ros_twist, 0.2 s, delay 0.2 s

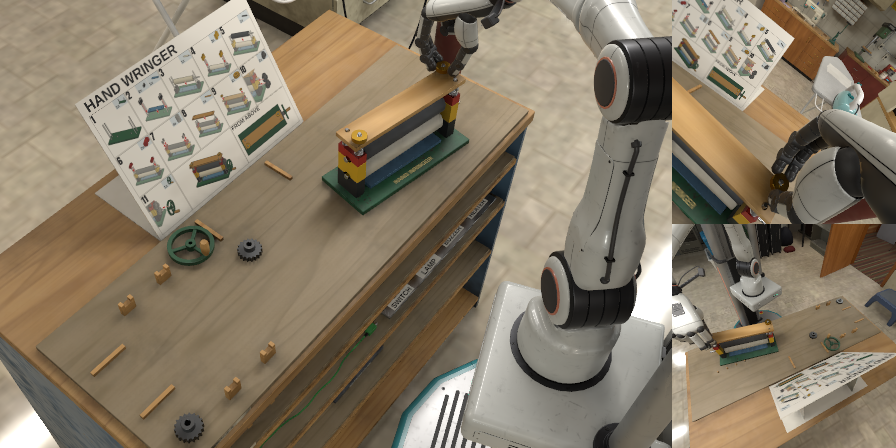R 398 -444 192, 0 2 -100, 95 -31 -1, 20, tips 20 45 176, 33 86 177, 9 87 177, -14 59 80, -31 59 73. Camera 212 754 1172, 20 -59 -78, -94 -33 1

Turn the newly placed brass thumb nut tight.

twist: {linear: {x: -0.002, y: 0.001, z: 0.000}, angular: {x: -0.01, y: 0.01, z: -0.89}}
gripper: {position: 0.005}
thumb: {thumb_x: 0.000, thumb_y: 0.000, thumb_z: 0.000}
index: {index_x: 0.000, index_y: 0.000, index_z: 0.000}
middle: {middle_x: 0.000, middle_y: 0.000, middle_z: 0.000}
ring: {ring_x: 0.000, ring_y: 0.000, ring_z: 0.000}
little: {little_x: 0.000, little_y: 0.000, little_z: 0.000}
